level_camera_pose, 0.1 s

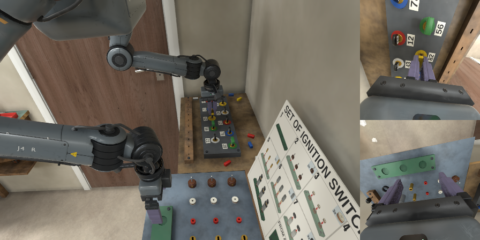R -114 544 369, 0 100 0, 2 0 100, 94. L 90 610 874, 1 100 1, -100 1 3, 11. Base. Camera 652, -6 59 80, 99 10 0
R472636342500600500502500600094 L522652469501600501400501503011 B500500500

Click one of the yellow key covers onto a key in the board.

L522655469501600501400500503000
